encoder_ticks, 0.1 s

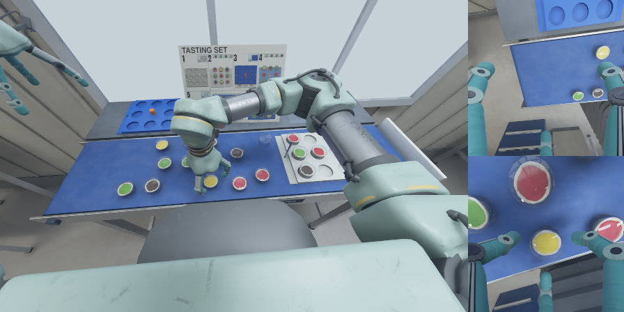R joints 88 4 -91 115 -127 110 36, 343 57 54, 0 -1 -100, -78 -63 0, 78, tips 0 -47 146, 40 24 147, -41 23 147. L joints 125 53 -112 68 -120 130 -100, 520 459 270, 0 0 -100, 39 -92 0, 142, tips 0 82 147, 71 -41 147, -71 -41 147. Torso joints 361. Base. Camera 99 -3 505, 58 -5 -81, -8 -100 0
3053,2099,1016,3354,599,3296,2456,78,0,-47,146,40,24,147,-41,23,147,3472,2646,770,2822,678,3526,905,142,0,82,147,71,-41,147,-71,-41,147,361,0,0,2048

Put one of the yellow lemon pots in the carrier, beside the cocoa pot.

3050,2100,1013,3355,596,3294,2457,76,0,-45,147,38,23,147,-38,22,147,3472,2646,770,2822,678,3526,905,142,0,82,147,71,-41,147,-71,-41,147,361,0,0,2048
